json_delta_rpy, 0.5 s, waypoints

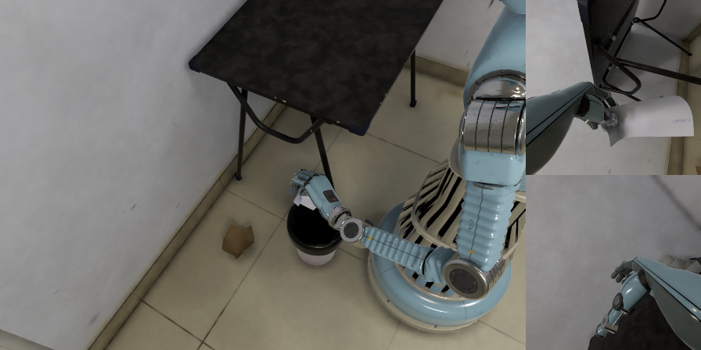R 520 -319 991, 49 86 -11, 85 -45 28, 108, tips 16 23 126, 25 155 127, 7 155 127, -11 156 122, -28 156 103. L 437 207 601, 59 15 -80, -67 64 -38, 0, tips 17 -85 124, 25 -98 128, 6 -97 128, -11 -91 122, -27 -93 106. Camera 106 760 1728, 35 -41 -84, -84 -53 -9

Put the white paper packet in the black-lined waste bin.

{"right": {"position": {"x": -0.2, "y": 0.2, "z": 1.3}, "rotation": {"roll": 0.1, "pitch": -0.2, "yaw": 0.0}}, "left": {"position": {"x": -0.1, "y": 0.1, "z": -128.7}, "rotation": {"roll": 0.2, "pitch": 0.5, "yaw": 0.0}, "thumb": {"thumb_x": 0.7, "thumb_y": -7.9, "thumb_z": -3.4}, "index": {"index_x": -1.6, "index_y": 8.4, "index_z": -2.9}, "middle": {"middle_x": -0.2, "middle_y": 4.7, "middle_z": -1.3}, "ring": {"ring_x": 0.0, "ring_y": 0.3, "ring_z": 0.0}, "little": {"little_x": 0.1, "little_y": 0.0, "little_z": 0.0}}}
